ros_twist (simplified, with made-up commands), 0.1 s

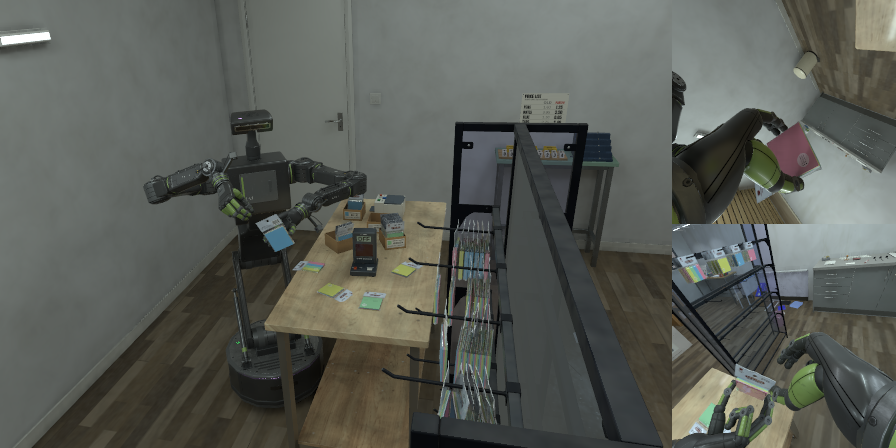R 606 -102 414, 29 65 -70, 92 -40 0, 35, tips 15 22 124, 24 72 125, 6 72 125, -10 40 66, -21 39 59. L 630 -8 311, 91 -41 -1, 37 83 41, 76, tips 15 1 124, 24 -89 125, 6 -92 125, -10 -43 56, -22 -42 51. Base. Camera 2290 -245 1091, -88 24 -40, 28 96 -4

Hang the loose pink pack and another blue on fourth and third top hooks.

right_twist: {linear: {x: 0.000, y: 0.000, z: 0.000}, angular: {x: 0.00, y: 0.00, z: 0.00}}
right_gripper: {position: 0.035}
right_thumb: {thumb_x: 0.000, thumb_y: 0.000, thumb_z: 0.000}
right_index: {index_x: 0.000, index_y: 0.000, index_z: 0.000}
right_middle: {middle_x: 0.000, middle_y: 0.000, middle_z: 0.000}
right_ring: {ring_x: 0.000, ring_y: 0.000, ring_z: 0.000}
right_little: {little_x: 0.000, little_y: 0.000, little_z: 0.000}
left_twist: {linear: {x: 0.001, y: 0.010, z: -0.001}, angular: {x: 0.00, y: 0.00, z: 0.00}}
left_gripper: {position: 0.062}
left_thumb: {thumb_x: 0.000, thumb_y: 0.000, thumb_z: 0.000}
left_index: {index_x: 0.000, index_y: 0.000, index_z: 0.000}
left_middle: {middle_x: 0.000, middle_y: 0.000, middle_z: 0.000}
left_ring: {ring_x: 0.000, ring_y: 0.000, ring_z: 0.000}
left_little: {little_x: 0.000, little_y: 0.000, little_z: 0.000}
cmd_vel: {linear: {x: 0.000, y: 0.000}, angular: {z: 0.00}}
